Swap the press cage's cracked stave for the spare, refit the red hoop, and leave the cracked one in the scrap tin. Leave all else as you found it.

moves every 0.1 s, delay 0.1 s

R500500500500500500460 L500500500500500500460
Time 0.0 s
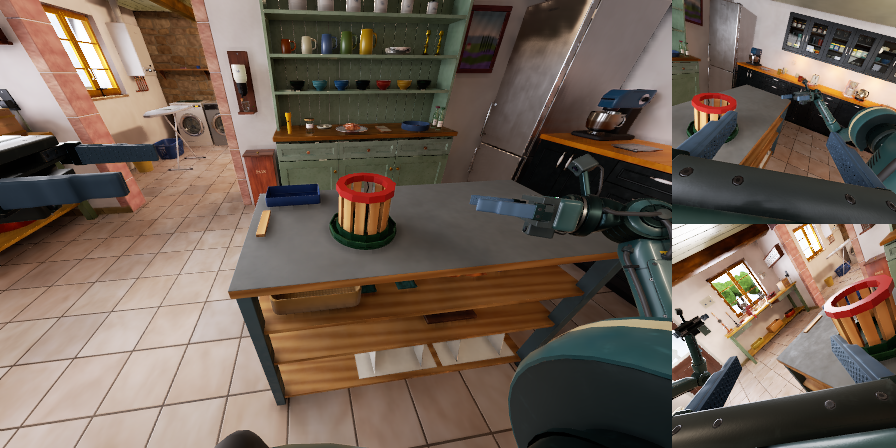C534 R567546346411508544544536582110e610587263 L447516312592508538539496408110e388575252

R494504503500499498460 L502505506498500502460
R484511507501498495460 L504512515495499506460
R474517512502498492460 L507519524493499509460
R466522515502497490460 L508524529491498512465
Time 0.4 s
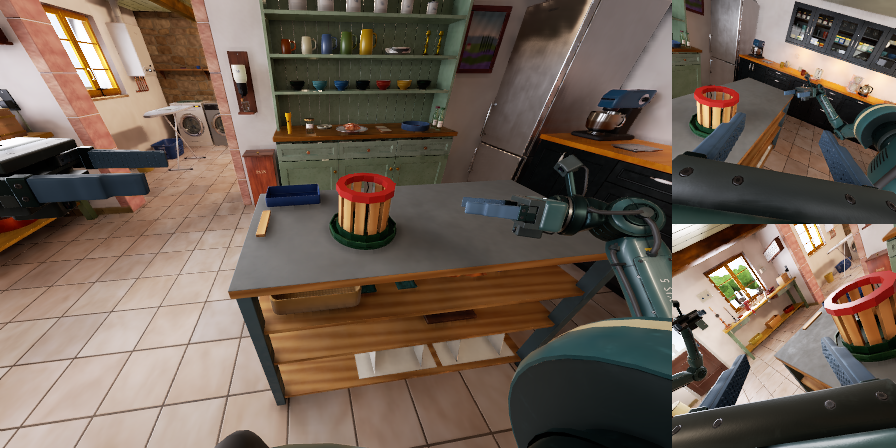C534 R560550349410513542544532584079e611586265 L449521318591517538540494408081e388572255

R461524516502496489463 L507527531490497514500
R459525516502496488500 L506529530490497514500
R458524515502495487500 L504528527491497514500
R456522514502495487500 L502524522492497513500
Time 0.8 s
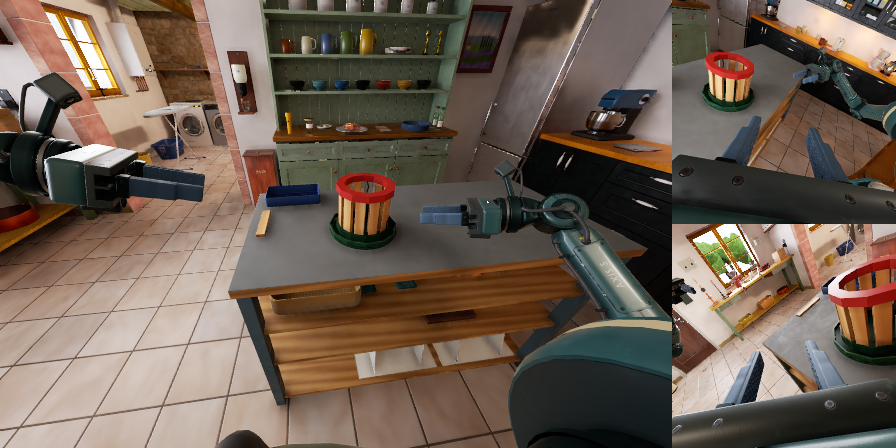C534 R542561356411528536543521588043e613580273 L451533331583541537545489411055e389565262

R454520513502494487500 L501518516494497510500
R454519511503494487500e497477537 L500512510496498506500
R454517509503494486500e487486540 L499506505498499503500
R453515508502493486500e475497542 L500502502
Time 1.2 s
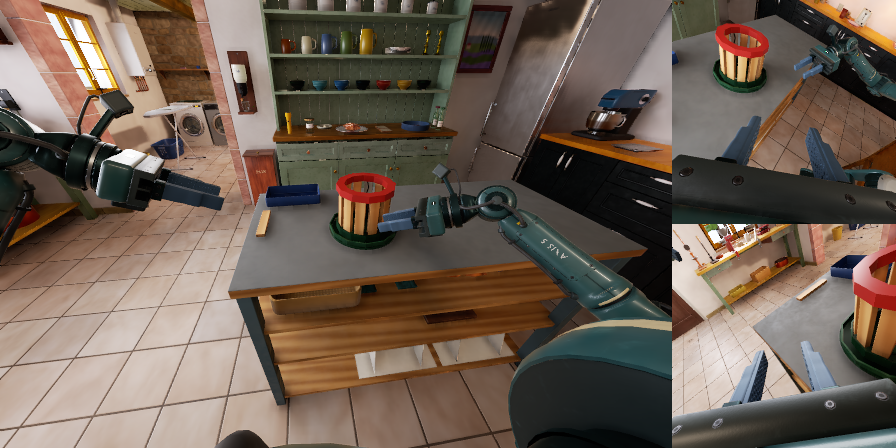C534 R522569361415545529537510592042e611571289 L451539336577552536549488413055e390561265

R456511507502493488500
R460508505502493489500
R469506503501495491500
R479503502501497494500
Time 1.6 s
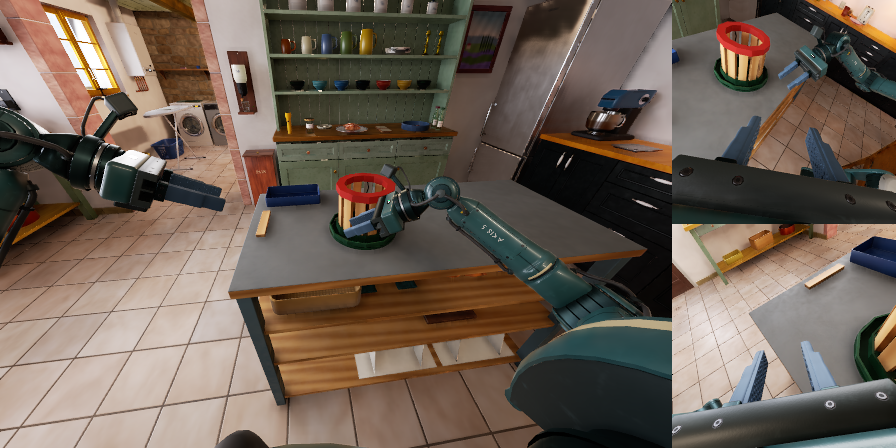C534 R505574364421558522529502596042e598572304 L452539336577553536549489414055e390561265

R489501500500498497500
R496500500
hold
hold
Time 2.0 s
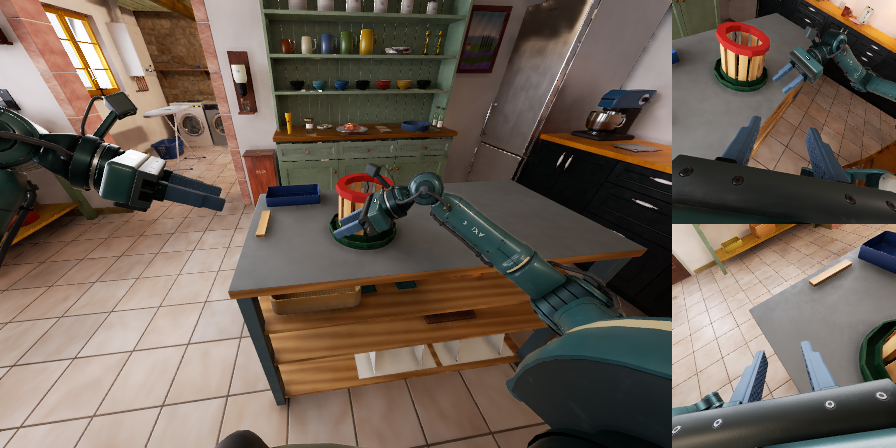C534 R502574364423560521527501596042e595573307 L452539336577553536549489413055e390561265

hold
B503502501
B508506503
B514511506
B519516508
B524520510
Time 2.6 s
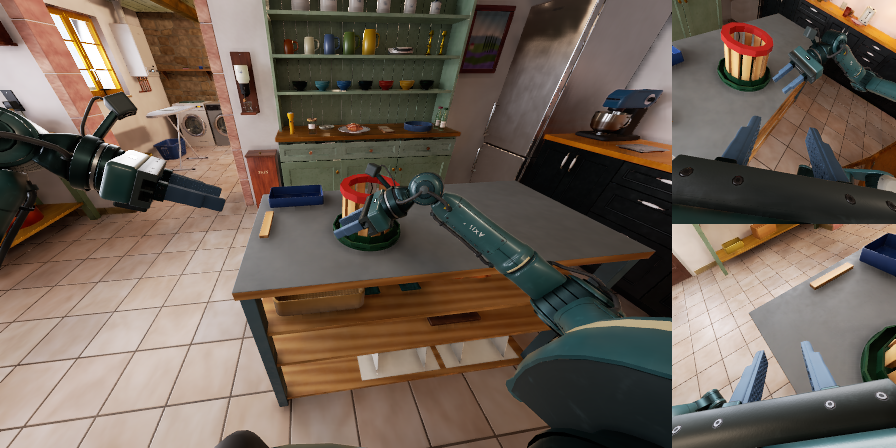C534 R502574364423560521527501596042e594573308 L452539336577553537549489414055e388561265

B529523512
B533526514
B537529516
B540532517
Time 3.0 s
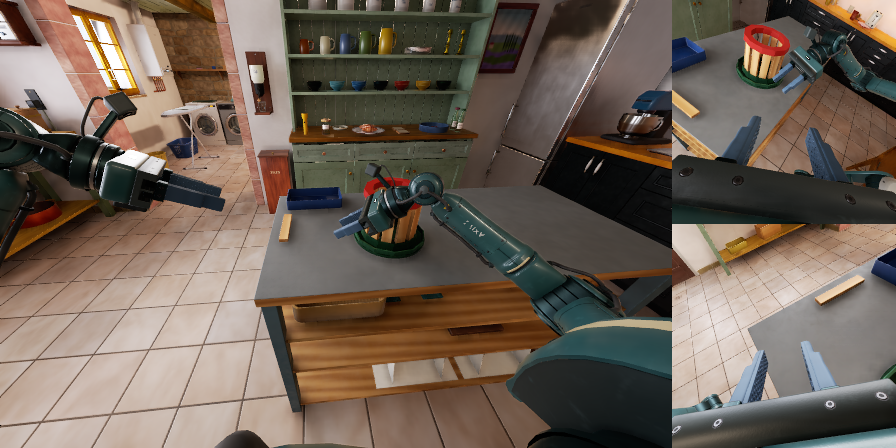C534 R502574364423560521527501596042e592573309 L452539336577553537549489414055e387561265

B542534518
B544536519
B546537519
B547538520
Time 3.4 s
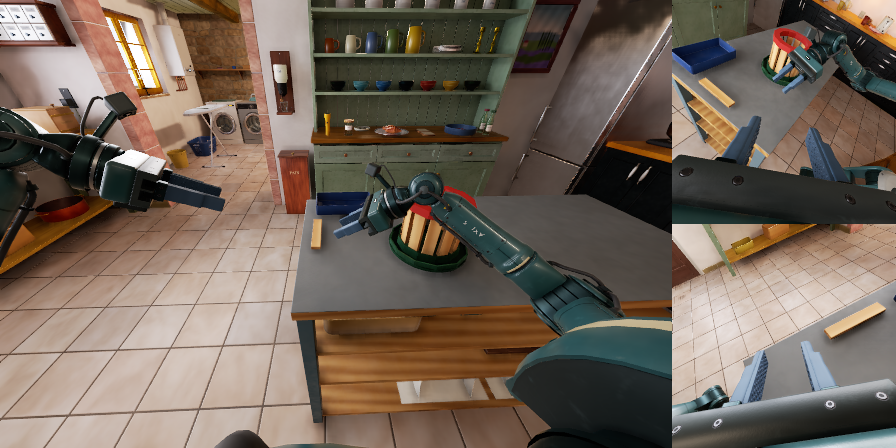C534 R502574364423560521527501596042e592573309 L452539336577553537549489413055e387561266

B548539520
B548538520
B547537520
L500500500 B545537520
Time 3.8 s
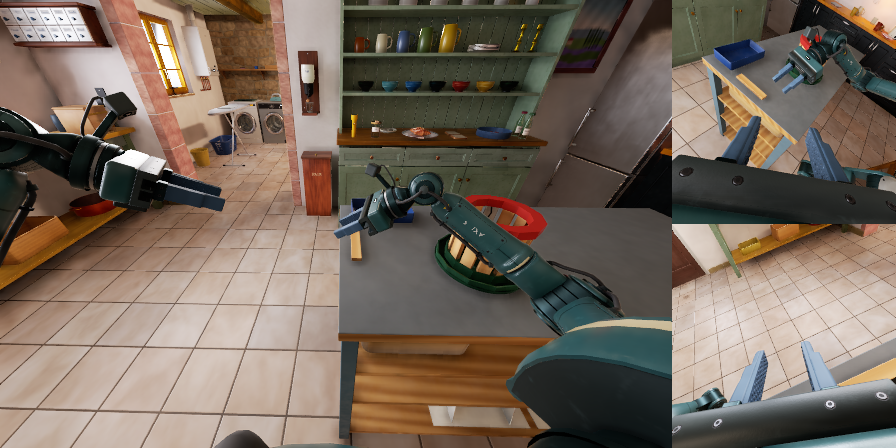C534 R502574364423560521527501596042e596573307 L452539336577552537549489413055e390561265

B543535518
B540533517
B537530516
B534527515
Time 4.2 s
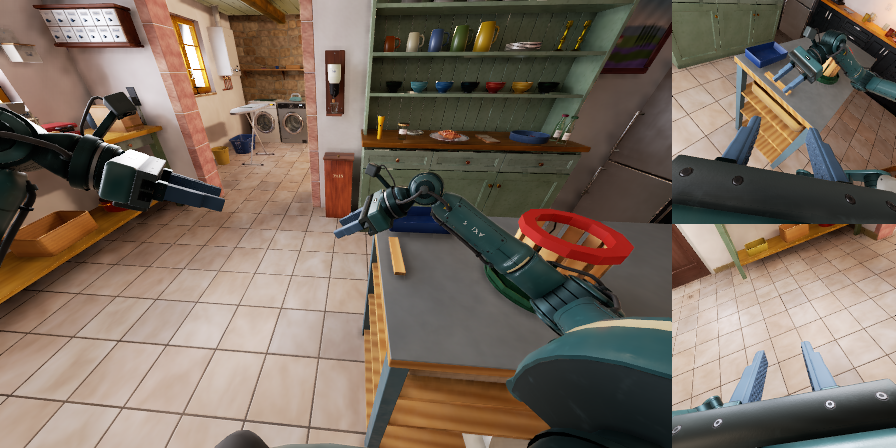C534 R502574364423560521527501596042e593572308 L451539336577553536549489413055e388561265

B530524513
B526520510
B521516508
B515512507
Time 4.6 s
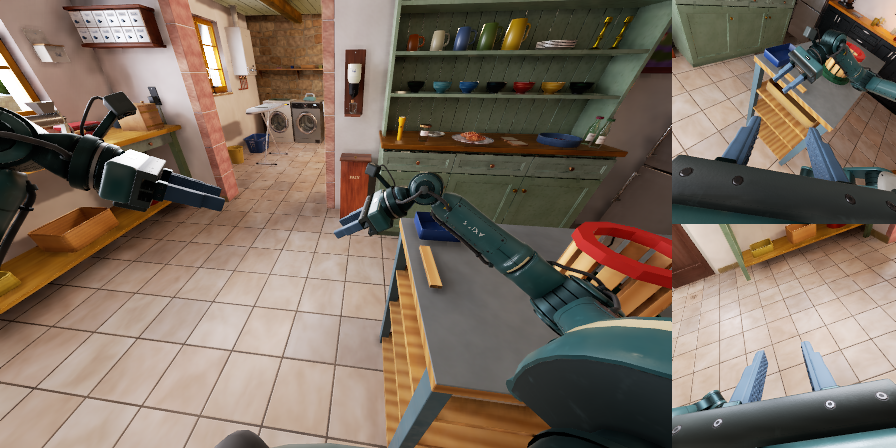C534 R502574364423560521527501596042e594573308 L451539336577552536549488413055e389561265

B510508505
B505504502
B502502499
B503501497
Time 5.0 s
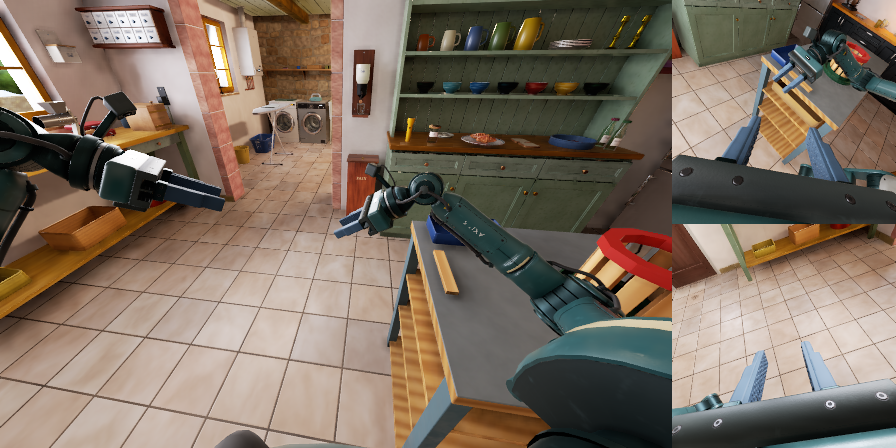C534 R502574364423560521527501596042e596573307 L451539336577552536549488413055e390561265

B506503494
B510505492
B514507489
B517508486
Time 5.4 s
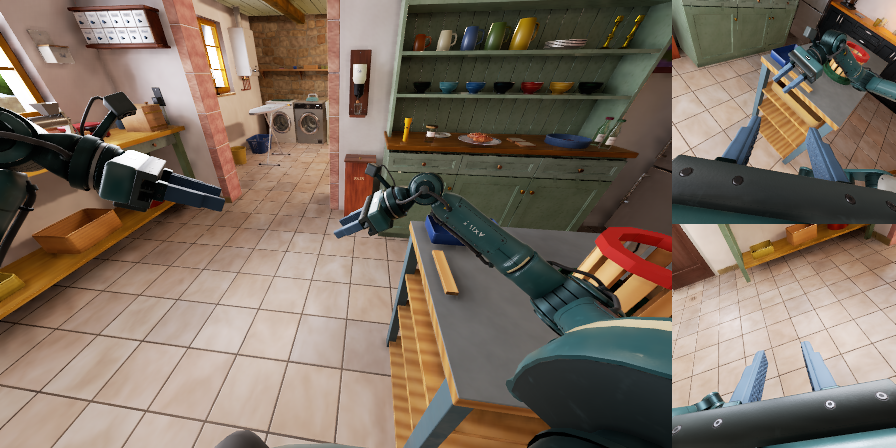C534 R502574364423560521527501596042e595573307 L451539336577553537549489413055e389561266

B519509484
B522510481
B525512479
B528514476
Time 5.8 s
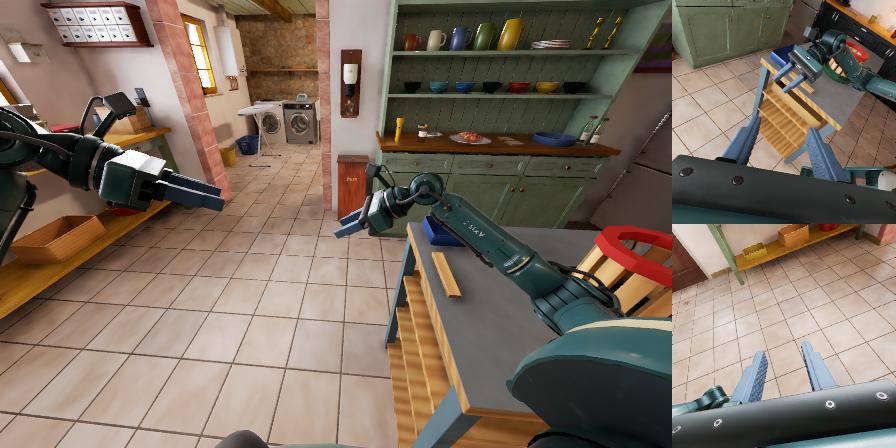C534 R502574364423560521527501596042e595573307 L451539336577553537549489413055e390561265

B531515474
B534516471
B537517469
B539518466
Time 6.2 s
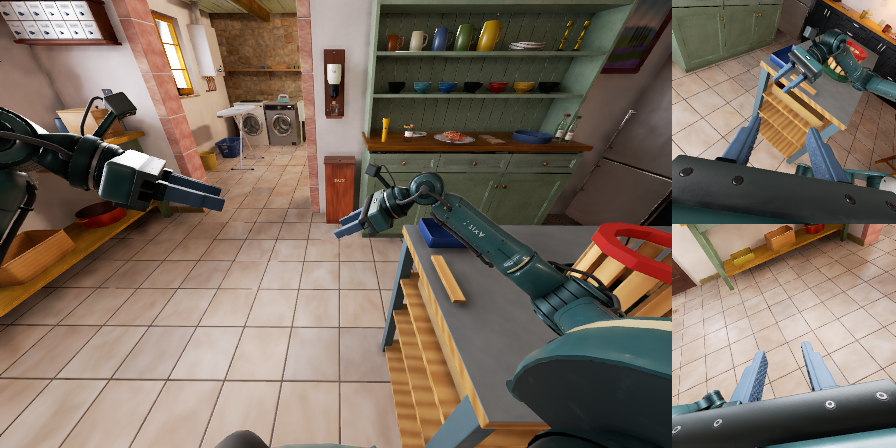C534 R502574364423560521527501596042e595573307 L451539336577553537549489413055e389561268

B542519464
B544520463
B547521461
B549522458
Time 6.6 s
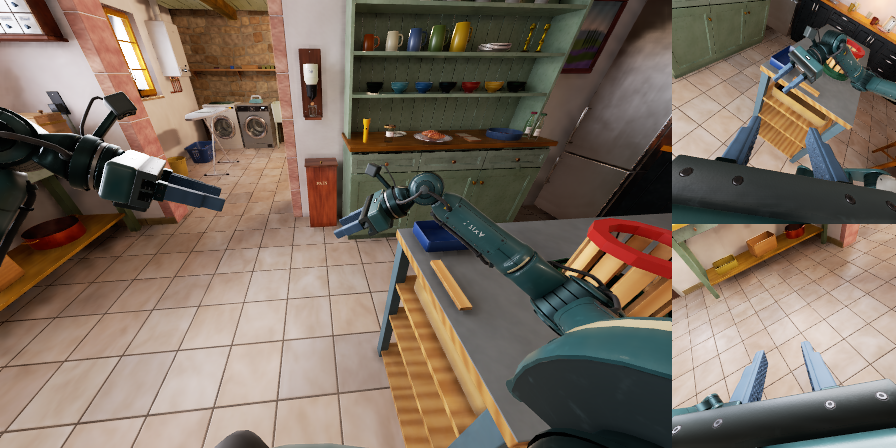C534 R502574364423560521527501596042e595573307 L451539336577553536549489413055e388561269

B552523456
B554524455
B555525454
B557525452
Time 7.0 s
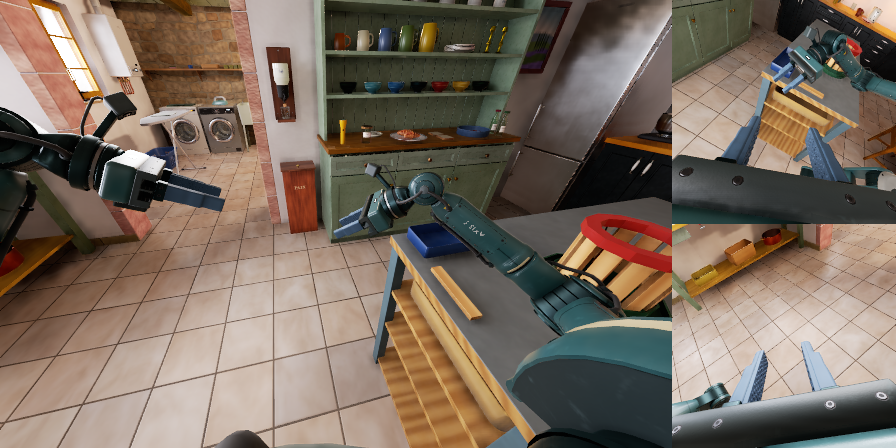C534 R502574364423560521527501596042e595573307 L451539336577553536549489413055e388561269

B559526450
B561527448
B562527447
B564528447
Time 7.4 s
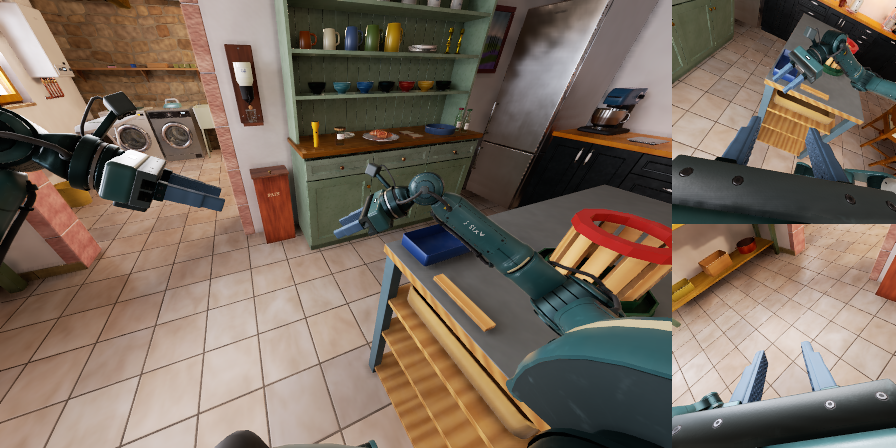C534 R502574364423560521527501596042e595573307 L451539336577553536549489413055e388561270

B565529446
B566529444
B567529443
B568529443
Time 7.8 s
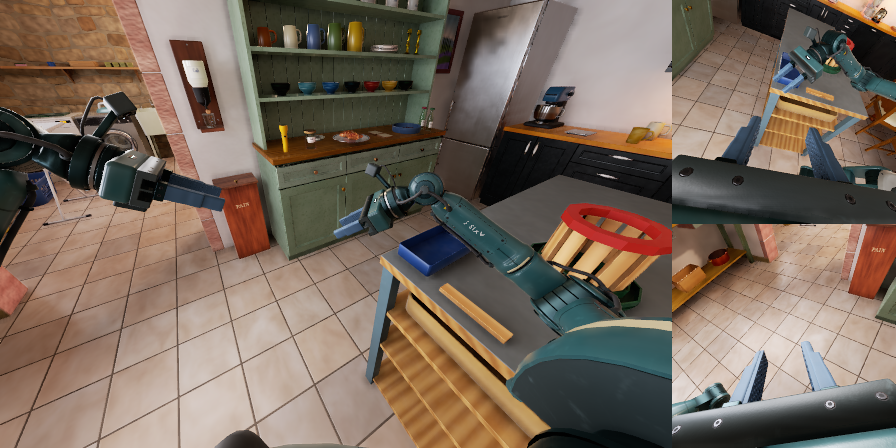C534 R502574364423560521527501596042e595573308 L451539336577552536549489413055e388561270

B568529443
B569530442
B569530442
B570530442
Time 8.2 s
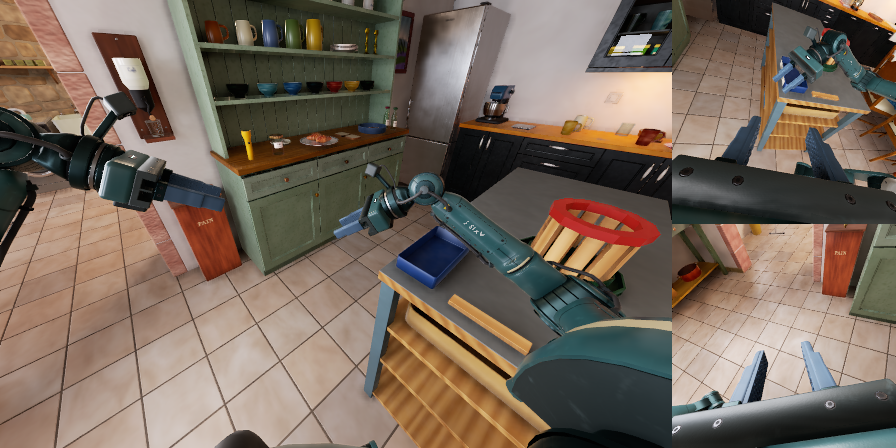C534 R502574364423560521527501596042e594573308 L451539336577553536549489413055e388561270

B570530442
B569530441
B569530442
B569530442
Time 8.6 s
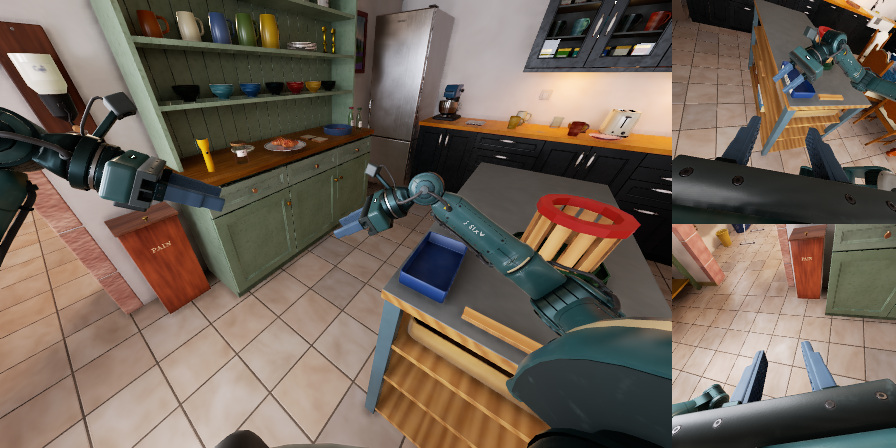C534 R502574364423560521527501596042e594573308 L451539336577553536549489413055e388561270

B568530443
B567529443
B567529444
B566529445
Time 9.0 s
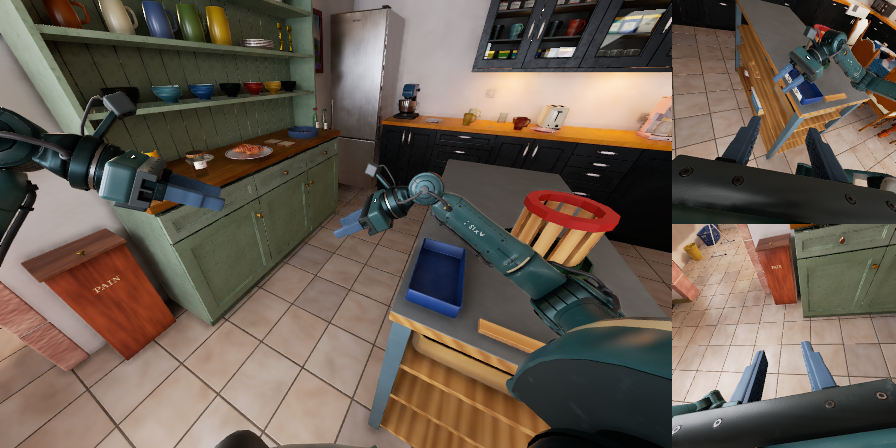C534 R502574364423560521527501596042e594573308 L451539336577553536549489413055e388561270

B564528446
B563527447
B562527448
B560527449
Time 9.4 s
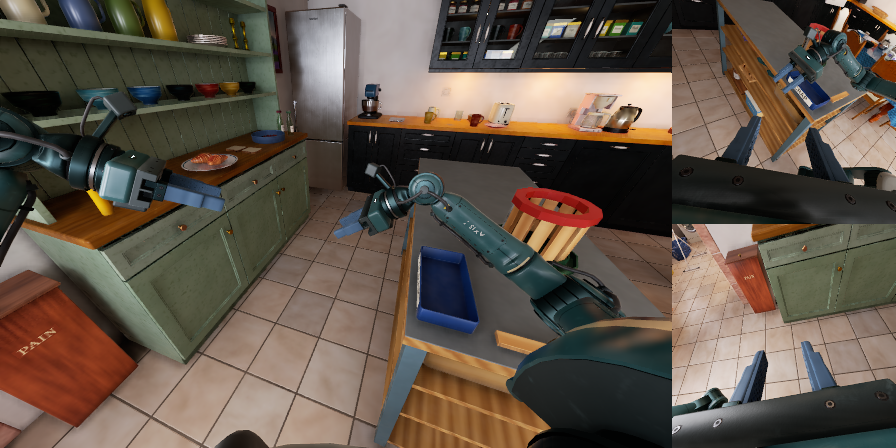C534 R502574364423560521527501596042e594573308 L451539336577553536549489413055e388561270

B558526450
B557525452
B555524454
B553524456
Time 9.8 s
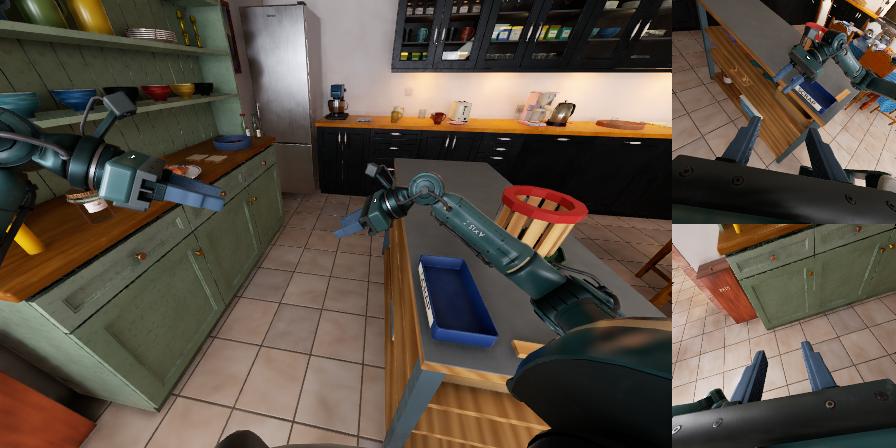C534 R502574364423560521527501596042e595573307 L451539336577553536549489413055e388561269

B551523457
B548522459
B546521461
B543520463
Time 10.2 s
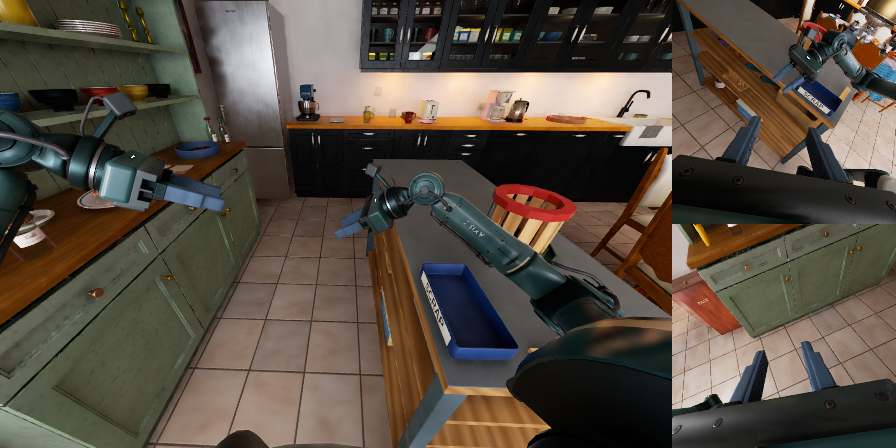C534 R502574364423560521527501596042e595573307 L451539336577553536549489413055e389561268

B541519465
B538518467
B536516470
B533515472
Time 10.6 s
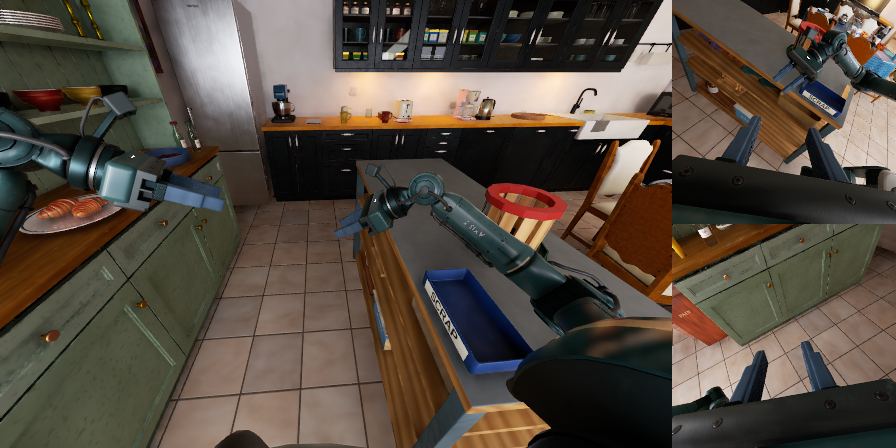C534 R502574364423560521527501596042e595573307 L451539336577553536549489413055e389561267

B530514475
B527513477
B524512479
B521510482
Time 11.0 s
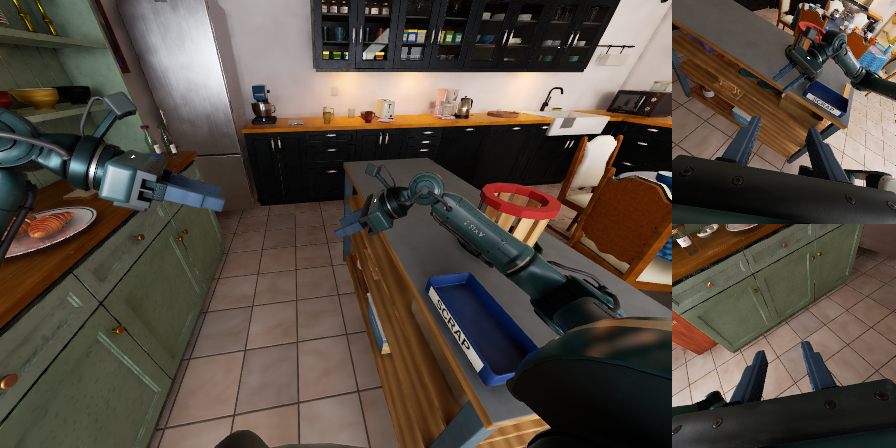C534 R502574364423560521527501596042e595573307 L451539336577553536549489413055e389561266

B518508485
B515507487
B512506490
B509505493
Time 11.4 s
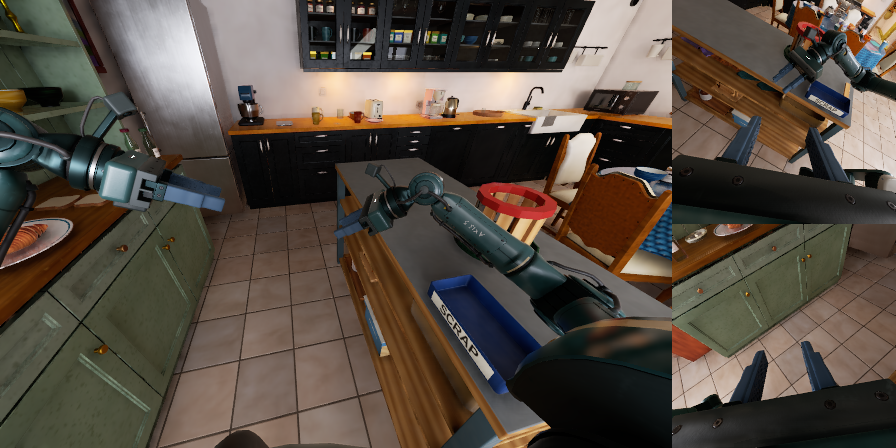C534 R502574364423560521527501596042e595573307 L451539336577553536549489413055e390561265

B506503495
hold
hold
hold
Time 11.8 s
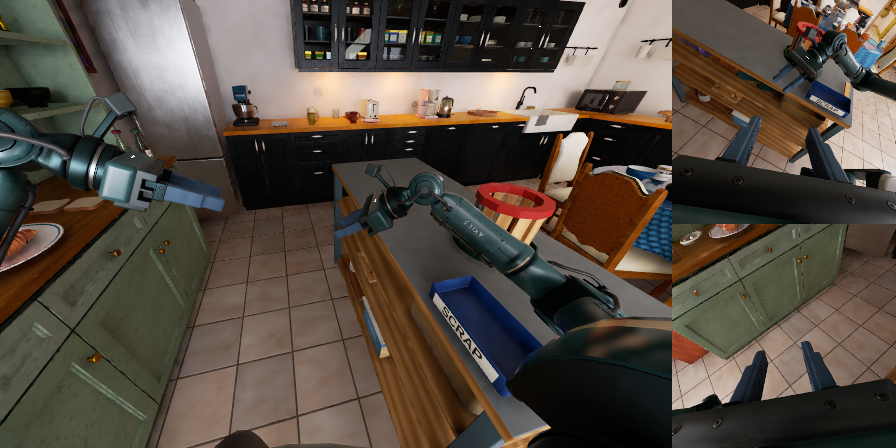C534 R502574364423560521527501596042e596573307 L451539336577553536549489413055e390561264

hold
hold
B501500498
B505502492
